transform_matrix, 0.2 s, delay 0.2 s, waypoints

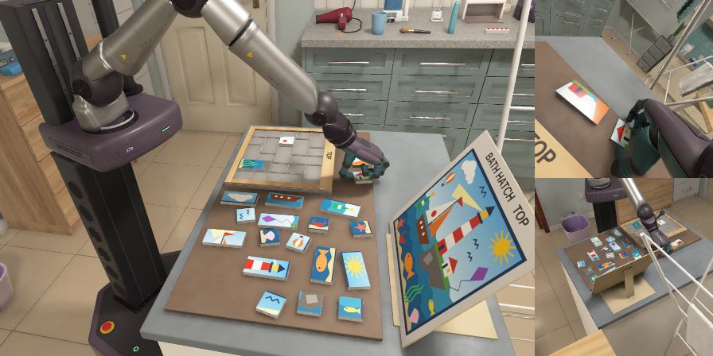R 633 284 11, 0 0 -100, 82 57 0, 29, tips 16 16 107, 16 77 108, 6 44 74, -10 40 66, -21 39 60. Camera 883 -477 579, -48 66 -58, 83 55 -5
matrix: -0.570 0.822 0.000 0.633 0.822 0.570 -0.003 0.284 -0.003 -0.001 -1.000 0.011; gripper: 0.029; thumb: 0.016 0.016 0.107; index: 0.016 0.077 0.108; middle: 0.006 0.044 0.074; ring: -0.010 0.040 0.066; little: -0.021 0.039 0.060

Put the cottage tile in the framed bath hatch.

matrix: -0.578 0.816 -0.001 0.633 0.816 0.578 0.003 0.284 0.003 0.001 -1.000 0.006; gripper: 0.023; thumb: 0.017 0.021 0.106; index: 0.017 0.072 0.108
